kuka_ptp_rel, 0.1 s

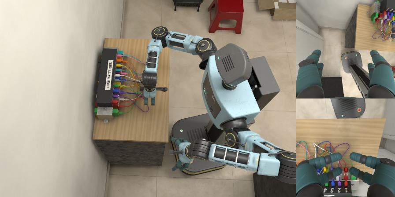R joints 63 47 -65 123 77 -103 -4, 385 -147 979, 0 0 -100, 27 96 0, 15, tips 19 -15 109, 19 16 109, -19 16 109, -19 -15 109. L joints 24 140 0 140 -35 53 -71, 344 228 1154, 29 -21 -93, -21 -97 15, 112, tips 19 66 131, 19 -66 131, -19 -66 131, -19 66 131. Torso joints 729. Base. Camera 522 477 2435, -8 -39 -92, -97 22 -1

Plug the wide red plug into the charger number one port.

END
